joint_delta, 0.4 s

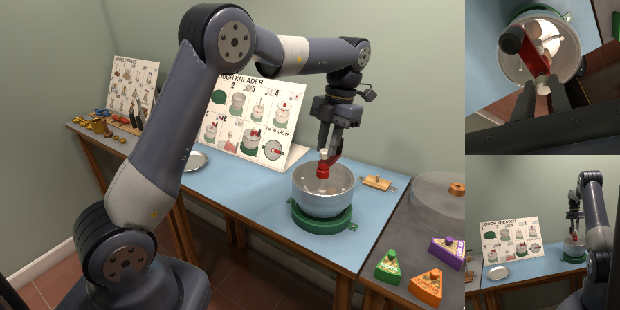R joints 39 47 55 0 93 0, 460 -322 989, -20 15 -97, -62 -78 1, 22. Torso joints 474. Base. Camera -202 -328 1390, 79 30 -53, 29 -95 -11

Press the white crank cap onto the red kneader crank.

R500510506500485501478 B500500500
